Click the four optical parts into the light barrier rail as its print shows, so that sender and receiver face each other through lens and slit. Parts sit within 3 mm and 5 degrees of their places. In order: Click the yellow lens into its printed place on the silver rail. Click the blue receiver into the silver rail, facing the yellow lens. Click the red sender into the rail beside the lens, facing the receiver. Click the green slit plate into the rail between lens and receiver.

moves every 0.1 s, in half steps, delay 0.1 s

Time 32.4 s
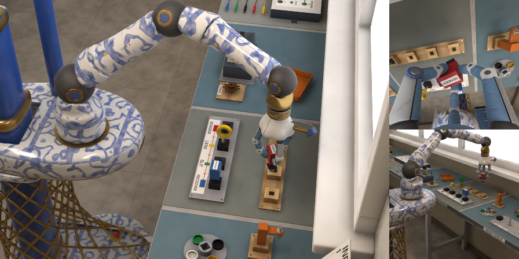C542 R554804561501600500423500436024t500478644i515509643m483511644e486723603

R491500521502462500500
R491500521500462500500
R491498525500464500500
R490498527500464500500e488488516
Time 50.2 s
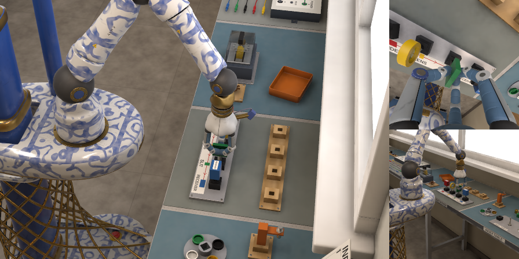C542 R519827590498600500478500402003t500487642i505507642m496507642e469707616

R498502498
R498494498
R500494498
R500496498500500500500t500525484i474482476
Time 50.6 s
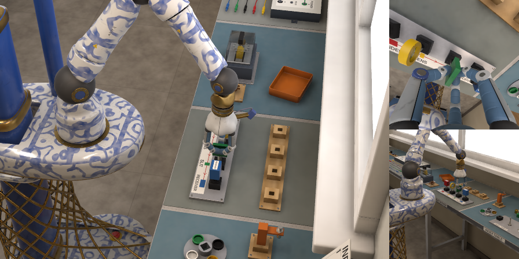C542 R519826589497600500478499402003t500487644i506506642m496506643e468707616

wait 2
Rt500513493i486490489m514490489
Rt500501500i499500500m501500500
Rt500499500i501500500m499500500
Rt500499500i501501500m499501500
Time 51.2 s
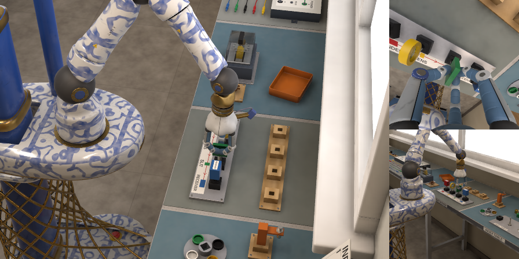C542 R519826589498600500478500402006t500485645i507507643m495507644e468707615

Rt500499499i501501499m499500499
Rt500499499i502501499m498501499
Rt500498499
Rt500498499i502501500m498501500
hold
Rt500498501i505502502m493503502
Rt500498503i507502503m491502503
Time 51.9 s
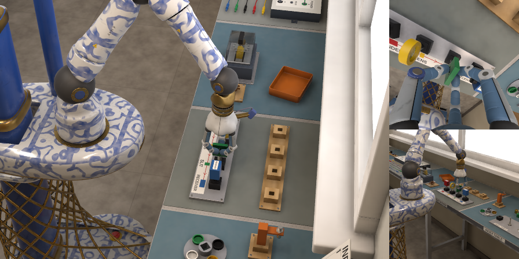C542 R519826589498600500478500402013t500481644i510508643m492509643e468707615

Ri508502503m491502503
Rt500498502m494501502
Ri504501501
Rm498501501
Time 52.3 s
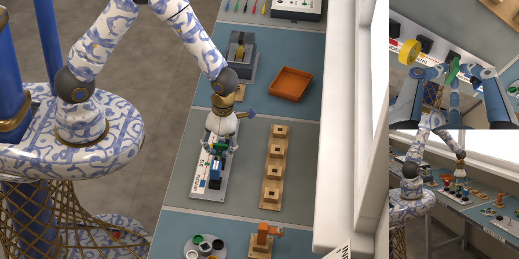C542 R519826589498600500478500402025t500479646i517510646m483511646e468707615

R500496500t500495500i506503501m495503500
R500488500t500494500m494503500
R498472500
R498456500
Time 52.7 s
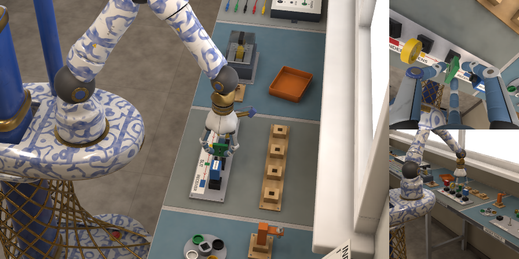C542 R519823589498600500478500402038t500473647i523513647m477514646e466705615

R500440500i501501500
R500426500
R498424500
R498434500
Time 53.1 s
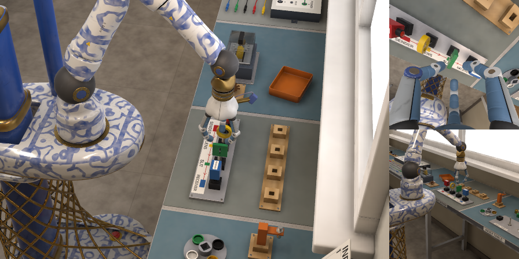C542 R519808589498600500478500402040t500472647i524514647m476514646e457700614

R500452500
R502468500
R500482500
hold
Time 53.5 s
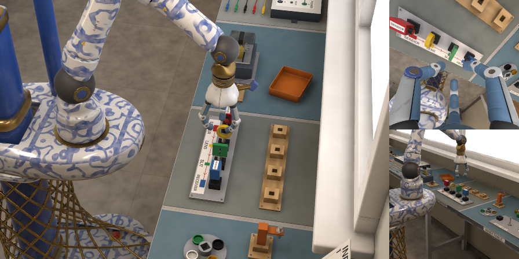C542 R519800589498600500478500402040t500472647i524514647m476514646e453698613

hold
hold
hold
hold
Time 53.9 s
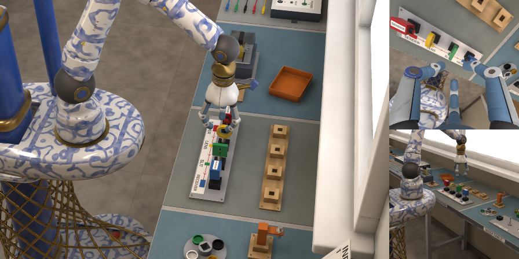C542 R519800589498600500478499402040t500472647i524514647m476514646e453698613

hold
hold
hold
hold
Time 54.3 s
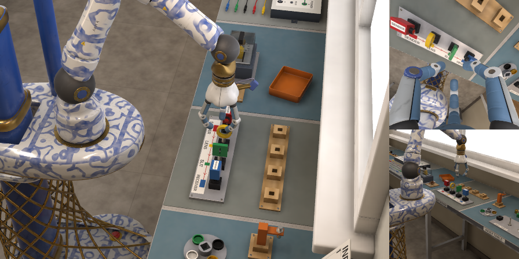C542 R519800589498600500478499402040t500472647i524514647m476514646e453698613

done
